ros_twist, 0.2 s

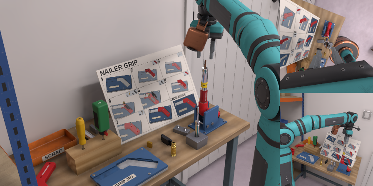R 474 320 1088, 0 1 -100, 16 -99 -1, 34. Base. Camera -683 -73 1615, 75 44 -49, 48 -87 -4

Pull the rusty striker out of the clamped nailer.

twist: {linear: {x: -0.001, y: 0.001, z: -0.087}, angular: {x: 0.00, y: 0.00, z: 0.00}}
gripper: {position: 0.034}
cmd_vel: {linear: {x: 0.000, y: 0.000}, angular: {z: 0.00}}
